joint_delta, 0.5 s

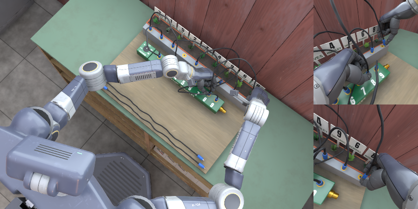R joints 36 78 -74 53 69 -57 17, 708 -262 111, 0 15 -99, 100 1 0, 10, tips 15 29 125, 16 64 125, 6 43 74, -10 41 66, -22 40 59. L joints 6 67 -67 52 74 -41 25, 646 -117 91, -12 -55 -83, -94 33 -8, 6, tips 15 -32 124, 15 -61 125, 6 -44 74, -10 -41 66, -22 -39 60. Torso joints 587. Base. Camera 170 -211 1363, 21 17 -96, 64 -77 1

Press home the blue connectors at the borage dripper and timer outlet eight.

R501504484509472499511501t500500500i500501500m500500500r500500499l500500500 L500500500500500500500499t501499500i500500500m500500500r500500500l500500500
